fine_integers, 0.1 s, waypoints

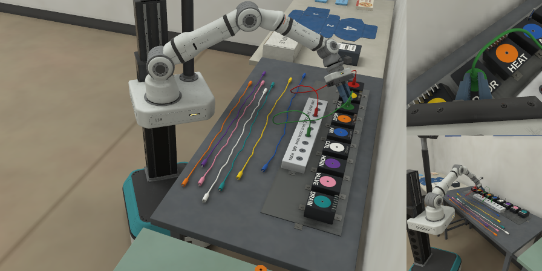R 358 720 85, 66 19 -73, 28 -96 0, 12. Base. Camera 1651 -252 994, -78 21 -59, 26 96 0
35846,72027,8512,-28001,-3956,-11168,1250,0,0,0

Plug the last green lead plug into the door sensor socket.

35846,72027,6912,-28013,-3973,-11148,0,-4,2,-2
